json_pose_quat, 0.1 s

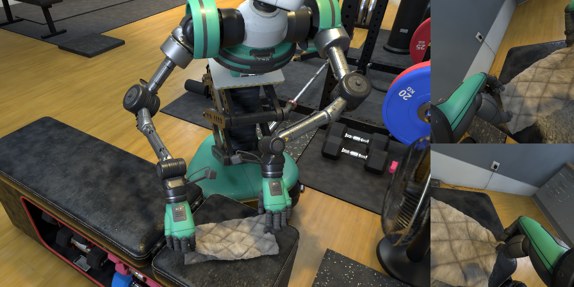R 620 -340 512, 3 6 -100, 100 -4 2, 0, tips 14 38 125, 22 52 126, 3 49 126, -12 47 122, -27 49 109. L 593 -115 531, -8 -6 -99, -100 4 8, 52, tips 15 -13 124, 21 -80 125, 4 -80 125, -13 -81 121, -28 -83 109. Camera 1169 -402 1268, -78 19 -59, 23 97 1
{"right": {"position": [0.620, -0.340, 0.512], "rotation": [0.013, -0.719, -0.694, -0.030], "gripper": 0.000, "thumb": [0.014, 0.038, 0.125], "index": [0.022, 0.052, 0.126], "middle": [0.003, 0.049, 0.126], "ring": [-0.012, 0.047, 0.122], "little": [-0.027, 0.049, 0.109]}, "left": {"position": [0.593, -0.115, 0.531], "rotation": [0.051, 0.693, -0.719, -0.005], "gripper": 0.052, "thumb": [0.015, -0.013, 0.124], "index": [0.021, -0.080, 0.125], "middle": [0.004, -0.080, 0.125], "ring": [-0.013, -0.081, 0.121], "little": [-0.028, -0.083, 0.109]}}

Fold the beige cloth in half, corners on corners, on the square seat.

{"right": {"thumb": [0.022, 0.084, 0.098], "index": [0.018, 0.024, 0.111], "middle": [0.005, 0.036, 0.118]}, "left": {"position": [0.595, -0.119, 0.503], "rotation": [0.050, 0.694, -0.719, -0.001], "thumb": [0.015, -0.014, 0.124], "ring": [-0.013, -0.080, 0.121], "little": [-0.028, -0.082, 0.109]}}
